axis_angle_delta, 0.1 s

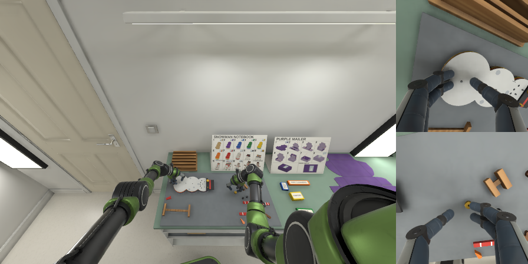R 479 -355 923, 1 0 -100, -28 -96 0, 28, tips 0 -23 146, 12 22 147, -12 22 147. L 628 13 909, 1 -21 -98, 2 -98 21, 28, tips 0 23 145, 12 -22 147, -12 -22 147. Base. Camera 115 -20 1849, 72 -16 -68, -21 -98 0

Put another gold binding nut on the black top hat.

right position: -0.8 -1.2 -0.7; rotation: 0.00 0.13 0.99 3.8; gripper: 2.8; thumb: 0.0 0.0 0.0; index: 0.0 0.0 0.0; middle: 0.0 -0.1 0.0
left position: -0.2 0.0 -0.3; rotation: -0.83 0.54 0.13 0.2; gripper: 3.2; thumb: 0.0 0.0 0.0; index: 0.0 -0.2 0.0; middle: 0.0 -0.4 0.1
base: 0.0 0.0 0.0
